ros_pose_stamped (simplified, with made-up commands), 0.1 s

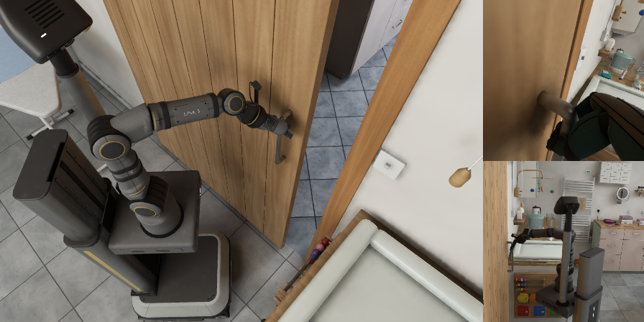R 469 168 1107, 34 41 -84, 78 -63 1, 0, tips 14 25 104, 17 32 100, 4 42 101. Camera 358 -448 1894, -2 54 -84, 100 -1 -4
pose: {position: {x: 0.4686, y: 0.1684, z: 1.1072}, orientation: {x: -0.866, y: -0.414, z: -0.254, w: 0.118}}
gripper: {position: 0.0000}
thumb: {thumb_x: 0.0139, thumb_y: 0.0250, thumb_z: 0.1040}
index: {index_x: 0.0165, index_y: 0.0318, index_z: 0.1004}
middle: {middle_x: 0.0041, middle_y: 0.0417, middle_z: 0.1013}

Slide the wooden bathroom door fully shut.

pose: {position: {x: 0.5225, y: 0.1101, z: 1.1072}, orientation: {x: -0.869, y: -0.401, z: -0.263, w: 0.118}}
thumb: {thumb_x: 0.0182, thumb_y: 0.0640, thumb_z: 0.0841}
index: {index_x: 0.0153, index_y: 0.0193, index_z: 0.0921}
middle: {middle_x: 0.0041, middle_y: 0.0381, middle_z: 0.0994}
